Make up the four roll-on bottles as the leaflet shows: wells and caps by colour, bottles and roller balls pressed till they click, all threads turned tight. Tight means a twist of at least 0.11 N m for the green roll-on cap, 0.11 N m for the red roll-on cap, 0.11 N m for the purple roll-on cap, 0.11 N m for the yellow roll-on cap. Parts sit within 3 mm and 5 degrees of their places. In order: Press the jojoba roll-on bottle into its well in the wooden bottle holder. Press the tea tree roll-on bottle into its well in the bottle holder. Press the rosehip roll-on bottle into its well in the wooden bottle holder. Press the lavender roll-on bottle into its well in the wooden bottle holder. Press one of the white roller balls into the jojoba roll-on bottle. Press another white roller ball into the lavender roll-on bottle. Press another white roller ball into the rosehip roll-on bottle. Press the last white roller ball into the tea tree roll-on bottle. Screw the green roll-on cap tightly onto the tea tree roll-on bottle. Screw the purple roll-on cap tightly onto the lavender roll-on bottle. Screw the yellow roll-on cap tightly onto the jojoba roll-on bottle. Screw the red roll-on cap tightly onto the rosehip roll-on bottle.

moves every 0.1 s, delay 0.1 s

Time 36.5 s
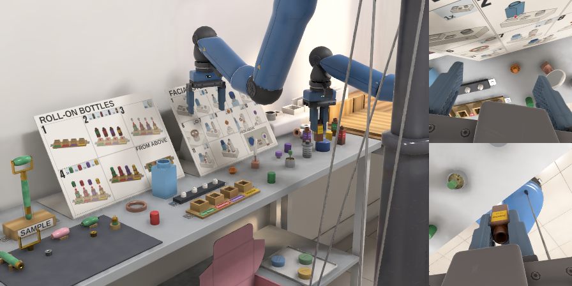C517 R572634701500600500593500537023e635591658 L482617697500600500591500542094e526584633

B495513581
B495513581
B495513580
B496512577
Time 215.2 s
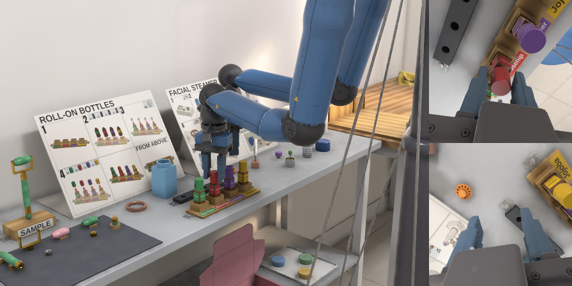C517 R507641675500600500522500403052e585589658 L494646631500600500598500480033e546590570

L501500500500444500500
L501500500500444500500
L500500500500445499500
L500500500500445499500
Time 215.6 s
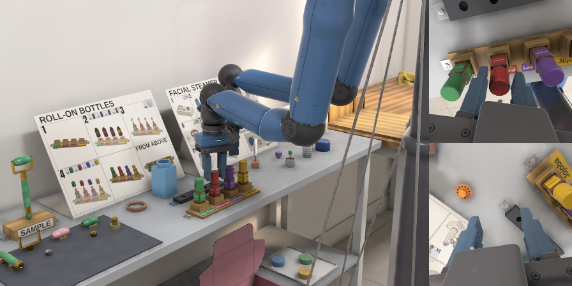C517 R507641675500600500522500403052e585589658 L494646631500600500580500560033e546590570

L500500500500445500500
L500499500500445500500
L500499500500444500500
L500500500500444500500
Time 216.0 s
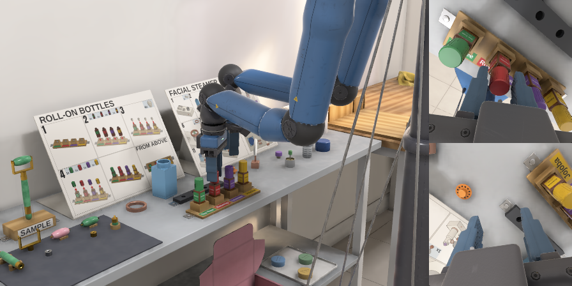C517 R507641675500600500522500403052e585589658 L494646631500600500509500600033e546590570

L500500500500445500500
L500500499500445500500
L500500499500445500500
L500500500500445500500
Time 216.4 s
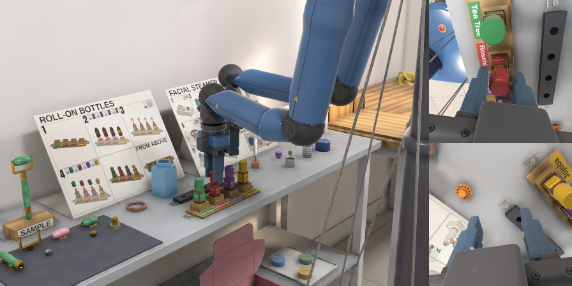C517 R507641675500600500522500403052e585589658 L494646631500600500432500574033e546590570

L500499500500445500500
L501499500500444500500
L501500500500444500500
L500500500500445500500
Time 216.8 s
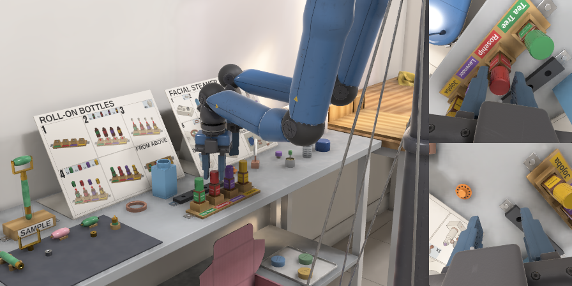C517 R507641675500600500522500403052e585589658 L494646631500600500400500499033e546590570

L500500500500450500500
L500500500500470500500
L500500500500490500500
hold
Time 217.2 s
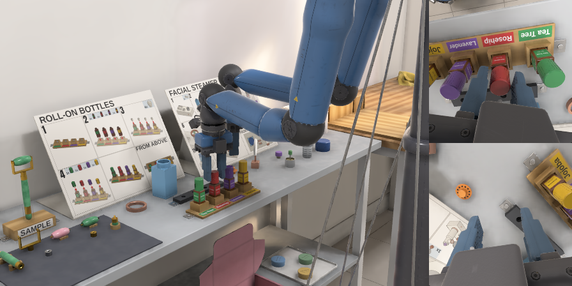C517 R507641675500600500522500403052e585589658 L494646631500600500412500453033e546590570

hold
L500499500500500500467
hold
hold
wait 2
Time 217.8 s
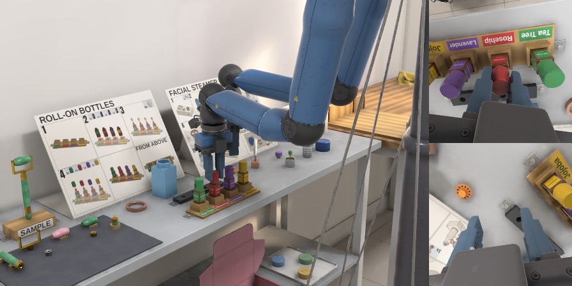C517 R507641675500600500522500403052e585589658 L494646631500600500412500453023e546590570

L500500500
L500500500500506500500
L500500500500526500500
L500500500500545500500
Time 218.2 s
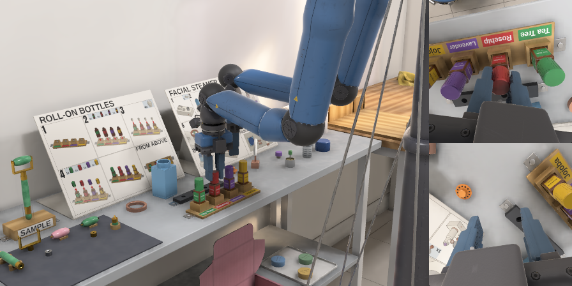C517 R507641675500600500522500403052e585589658 L494646631500600500405500469023e546590570

L500500500500554500500
L500500500500555500500
L500500500500555500500
L500500500500556500500
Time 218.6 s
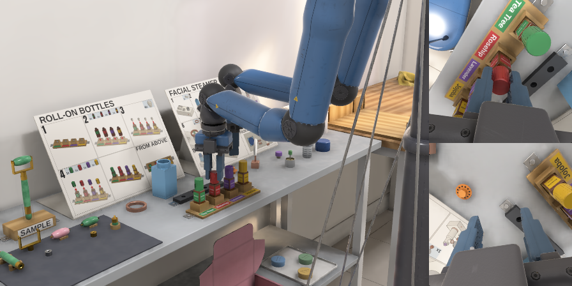C517 R507641675500600500522500403052e585589658 L494646631500600500412500548023e546590570

L500500500500556500500
L500500500500555500500
L500500500500555500500
L500500500500555500500
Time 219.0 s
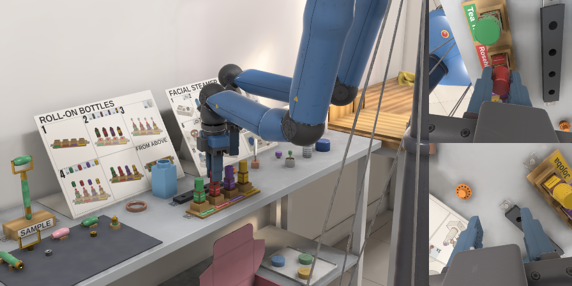C517 R507641675500600500522500403052e585589658 L494646631500600500477500597023e546590570

L500501500500555500500
L500501500500556500500
L500501500500556500500
L500501500500555500500
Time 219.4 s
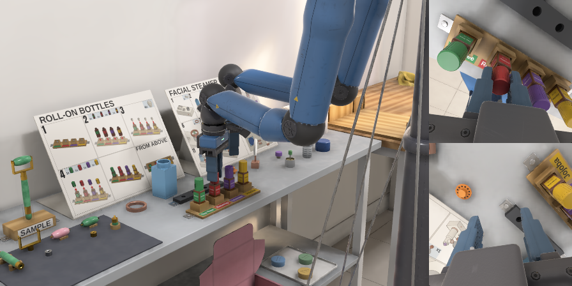C517 R507641675500600500522500403052e585589658 L494646631500600500557500582023e546590570

L500501500500555500500
L500501501500555500500
L500501501500555500500
L500501501500556500500
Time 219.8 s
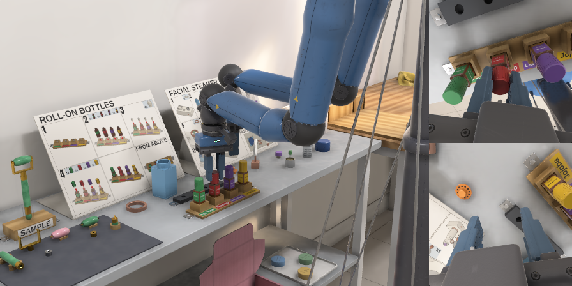C517 R507641674500600500522500403052e585589658 L494646631500600500599500513023e546590570

L500501501500556500500
L500501501500556500500
L500501501500555500500
L500501500500555500500
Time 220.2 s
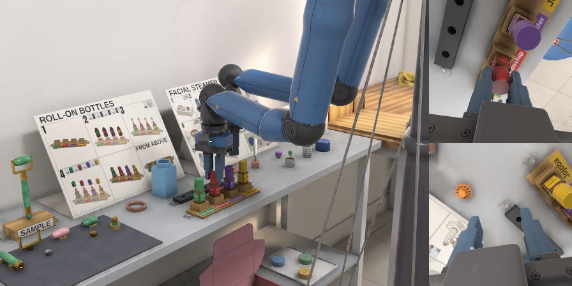C517 R507641674500600500522500403052e585589658 L494646631500600500576500435023e546590570

L500501500500555500500
L501501500500556500500
L501501500500556500500
L501501500500554500500
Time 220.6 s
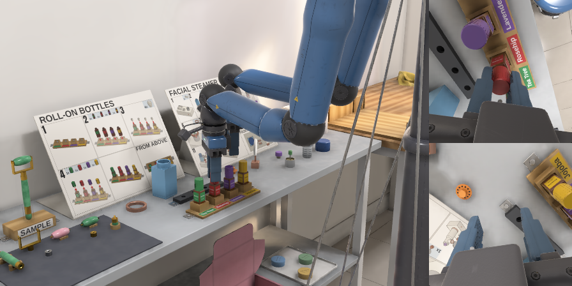C517 R507641675500600500522500403052e585589658 L494647631500600500502500400023e546590570

L501501500500548500500
L501501500500540500500
L501501500500529500500
L500501500500519500500
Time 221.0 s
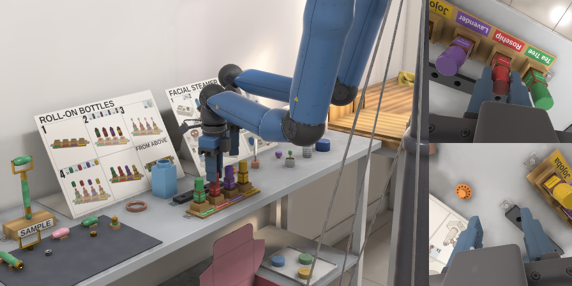C517 R507641675500600500522500403052e585589658 L494647631500600500445500416023e546590570

L500501500500509500500
hold
L501501500500500500500
hold
L501501500500500500510
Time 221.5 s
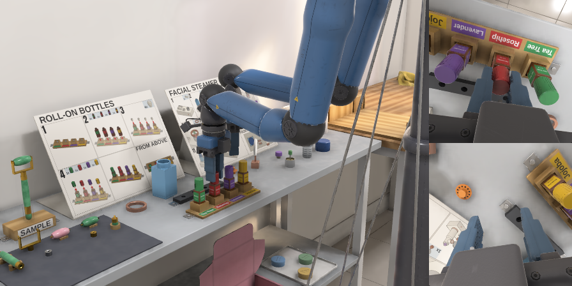C517 R507641675500600500522500403052e585589658 L494647631500600500438500421023e546590570

hold
hold
L500501500
L500500500500494500500
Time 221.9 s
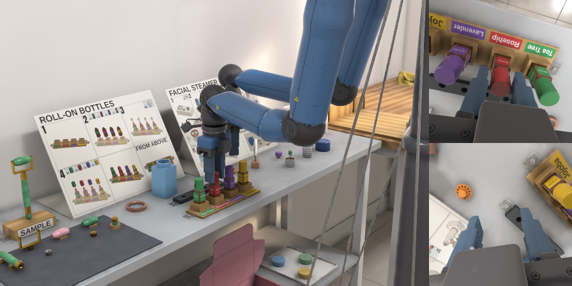C517 R507641675500600500522500403052e585589658 L494647631500600500438500421033e546590570

L500499500500473500500
L500498500500453500500
L500499500500445500500
L500500500500444500500
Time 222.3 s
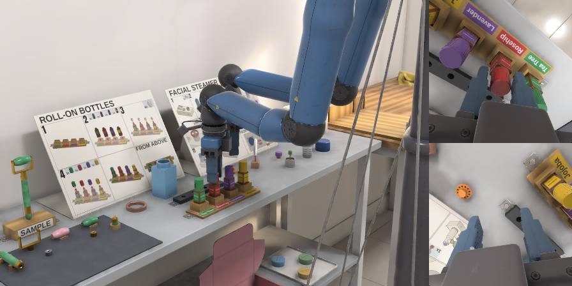C517 R507641675500600500522500403052e585589658 L494647631500600500493500400033e546590570

L500500500500443500500
L500499500500443500500
L500499500500443500500
L500500500500443500500
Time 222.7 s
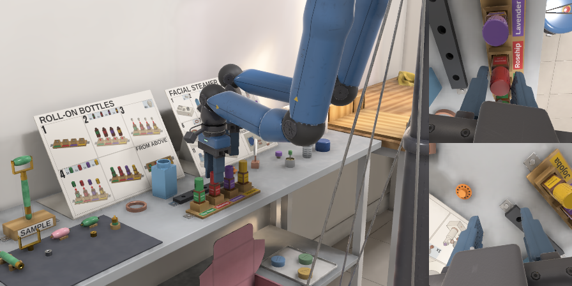C517 R507641675500600500522500403052e585589658 L494647631500600500571500429033e546590570

L500500500500443500500
L500500500500443500500
L500500500500443500500
L500500500500449500500
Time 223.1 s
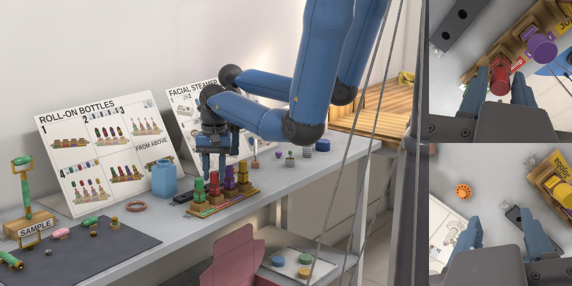C517 R507641675500600500522500403052e585589658 L494647631500600500600500508033e546590570

L500500499500470500500
L501500499500490500500
hold
L500499500
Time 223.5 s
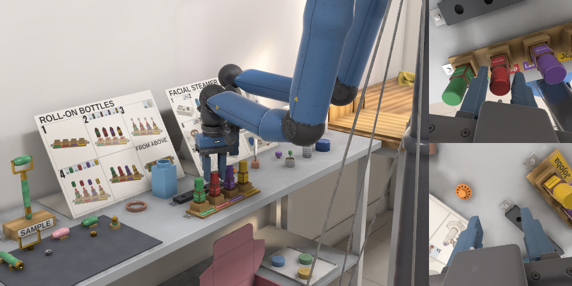C517 R507641675500600500522500403052e585589658 L494647631500600500594500534033e546590570

hold
L500500500501500500467
L500500500
L500500500500500500500
hold
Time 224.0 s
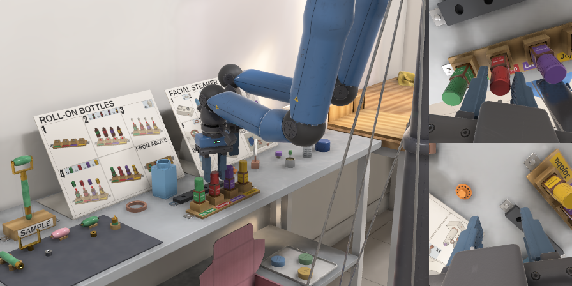C517 R507641675500600500522500403052e585589658 L494647631500600500594500534027e546590570

hold
hold
hold
L500499500500515500500
L500500500500538500500
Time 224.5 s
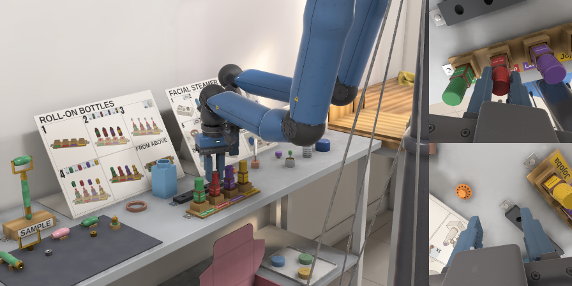C517 R507641675500600500522500403052e585589658 L494647631500600500595500532023e546590570

L500500500500553500500
L500500500500557500500
L500500500500557500500
L500500500500557500500
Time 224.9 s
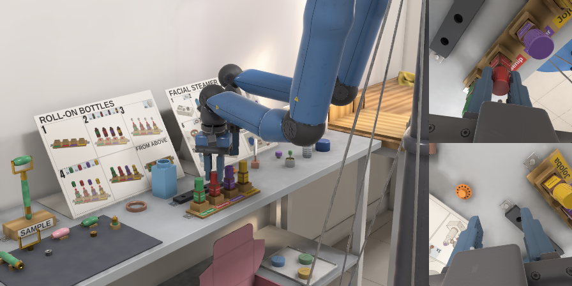C517 R507641675500600500522500403052e585589658 L494647631500600500590500456023e546590570

L500500500500557500500
L500500500500558500500
L500500500500559501500
L500500500500559501500
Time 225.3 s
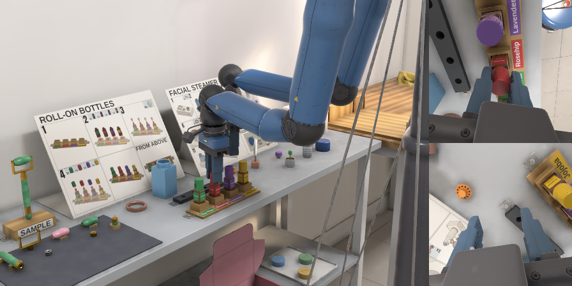C517 R507641675500600500522500403052e585589658 L494647631500600500526500403024e546590570

L500500500500554500500
L500500500500546500500
L500500500500536500500
L501500500500526500500
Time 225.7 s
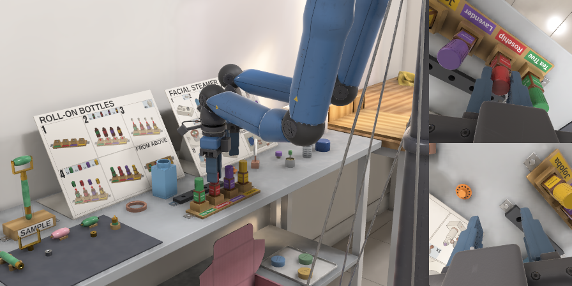C517 R507641675500600500522500403052e585589658 L494647631500600500454500411023e546590570

L501500500500515500500
hold
hold
L500500500500501500540
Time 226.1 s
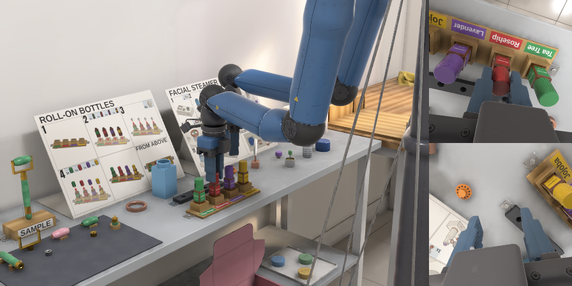C517 R507641675500600500522500403052e585589658 L494647631500600500440500420023e546590570

L500500500500501500540
L500500500500501500540
L500500500500502500540
L500500500500501500540
L500500500500500500532
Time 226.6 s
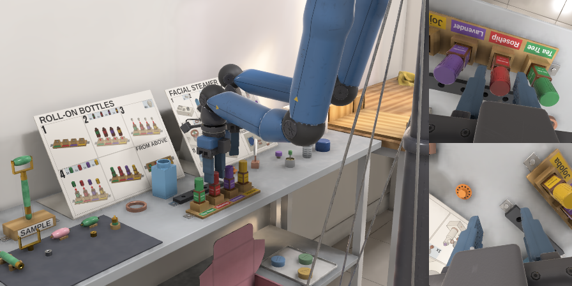C517 R507641675500600500522500403052e585589658 L494647631500600500439500421053e546590570

hold
hold
hold
L500495500
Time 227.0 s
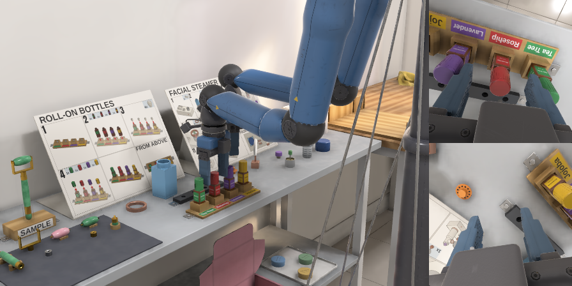C517 R507641675500600500522500403052e585589658 L494647631500600500439500421070e546590570

L500488500
L501479499
L503472497
L509472490
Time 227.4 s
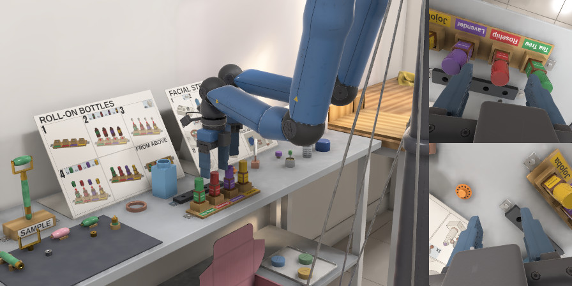C517 R507641675500600500522500403052e585589658 L495639630500600500439500421070e546590569

L516477481
L522483474
L524488471
L521493475
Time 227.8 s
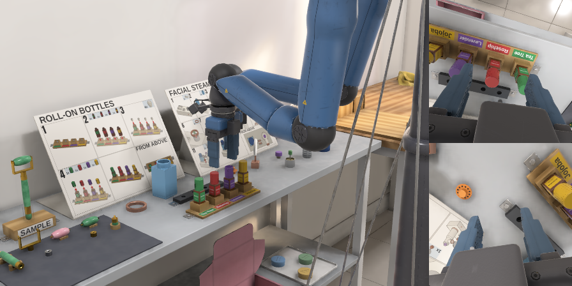C517 R507641675500600500522500403052e585589658 L503630620500600500439500421070e553591561

L514497483
L507499492
hold
L500499500
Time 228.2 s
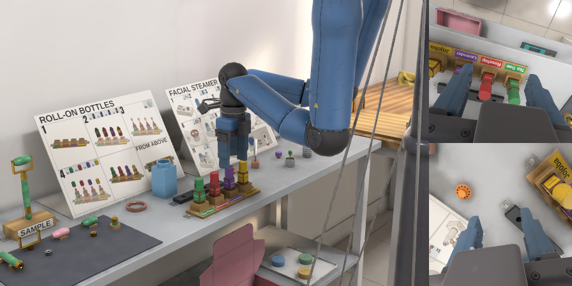C517 R507641675500600500522500403052e585589658 L507630615500600500439500421070e557591556

hold
hold
R504497501
R509494503
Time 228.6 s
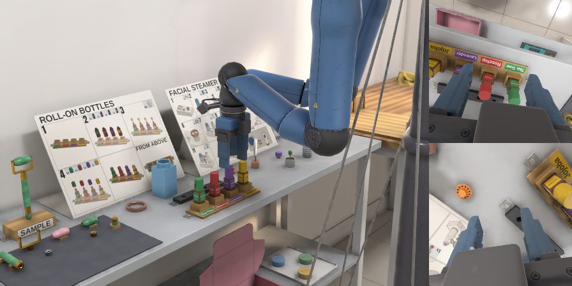C517 R508641675500600500522500403052e586589658 L507629615500600500439500421070e557591557

R519488507
R530481512
R535479514
R533480513 L501500500
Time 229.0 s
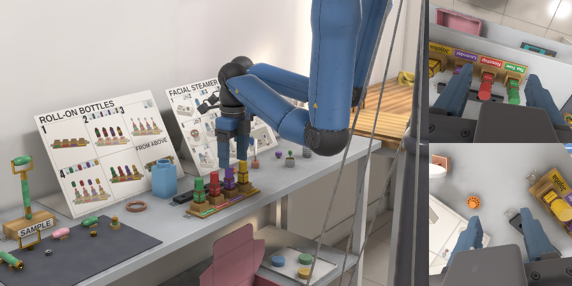C517 R519634679499600500522500403052e594591656 L507630615500600500439500421070e557591557

R525484510
R516490506
R508495503
R503498501
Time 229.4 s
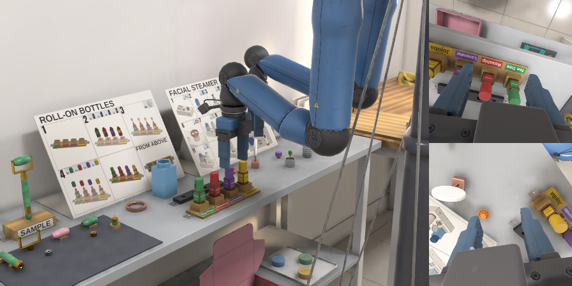C517 R527629682500600500522500403052e599591655 L507630615500600500439500421070e557591556

hold
hold
hold
hold
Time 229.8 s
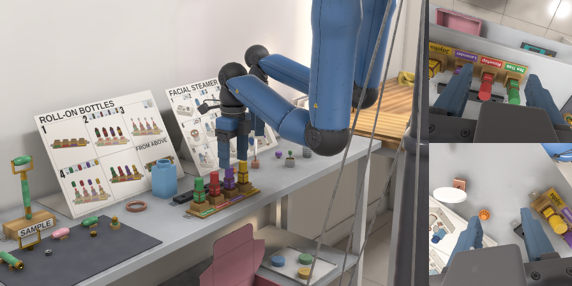C517 R527629682500600500522500403052e599591655 L507630615500600500439500421070e557591556

hold
hold
hold
hold
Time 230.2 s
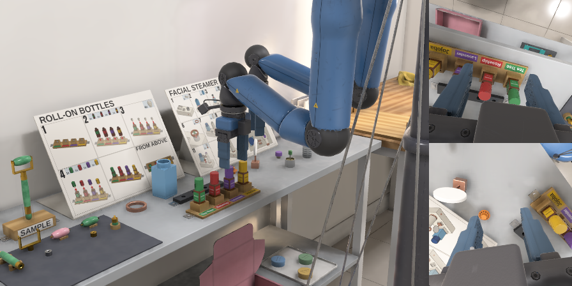C517 R527629682500600500522500403052e599591655 L507630615500600500439500421070e557591556

R500500500
